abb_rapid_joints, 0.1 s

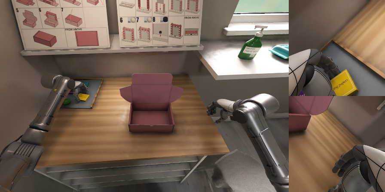R joints 8 37 -3 126 41 -86 8, 545 -351 822, 0 0 -100, 94 35 0, 36, tips 14 25 134, 25 77 135, 7 77 135, -11 77 132. L joints 27 36 -5 86 39 -72 0, 710 434 783, 0 0 -100, -98 18 0, 51, tips 13 -15 134, 25 -81 135, 7 -82 135, -11 -82 131. Torso joints 672. Base. Head 2 45. Camera 136 3 1373, 71 3 -71, 4 -100 0
T_ROB_R: MoveAbsJ [7.9,37.3,-2.6,125.5,40.8,-86.0,7.6], vmax, fine, tool0;
T_ROB_R: g_MoveTo 35.9;
T_ROB_R: Set_thumb [14.4,25.0,134.0];
T_ROB_R: Set_index [25.3,77.1,135.4];
T_ROB_R: Set_middle [6.6,77.1,134.9];
T_ROB_R: Set_ring [-11.3,77.2,131.7];
T_ROB_L: MoveAbsJ [27.2,35.7,-5.0,86.0,38.7,-72.5,-0.4], vmax, fine, tool0;
T_ROB_L: g_MoveTo 50.9;
T_ROB_L: Set_thumb [12.7,-14.5,134.1];
T_ROB_L: Set_index [25.0,-81.5,135.1];
T_ROB_L: Set_middle [6.7,-81.8,135.4];
T_ROB_L: Set_ring [-11.3,-82.3,131.4];
Set_torso [671.6];
Set_base [0.0,0.0,0.0];
Set_head [2.3,44.7];

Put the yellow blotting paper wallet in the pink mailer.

T_ROB_R: g_MoveTo 36.1;
T_ROB_R: Set_thumb [14.3,25.0,134.0];
T_ROB_R: Set_index [25.3,77.7,135.4];
T_ROB_R: Set_middle [6.6,77.0,134.9];
T_ROB_R: Set_ring [-11.2,77.1,131.5];
T_ROB_L: MoveAbsJ [27.4,35.9,-4.9,86.4,38.9,-73.1,-0.1], vmax, fine, tool0;
T_ROB_L: g_MoveTo 35.3;
T_ROB_L: Set_thumb [13.7,-27.5,133.1];
T_ROB_L: Set_index [24.0,-74.5,134.1];
T_ROB_L: Set_middle [6.7,-75.9,134.4];
T_ROB_L: Set_ring [-11.3,-80.8,131.4];
Set_base [0.1,0.0,0.0];
